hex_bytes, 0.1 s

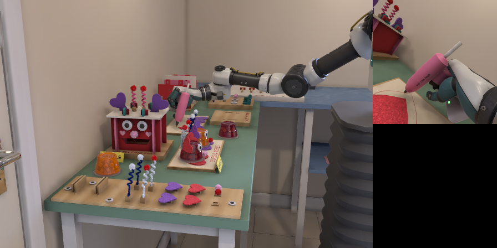R -63 362 1526, -67 72 -15, -72 -69 -11, 1, tips 15 16 125, 20 30 95, 5 34 95, -8 23 73, -18 33 97. Base. Camera 434, 0 27 96, 100 0 0

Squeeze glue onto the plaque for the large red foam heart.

8017FE8057F9806803FFC800800800800800800800800800800800800800800800800800800
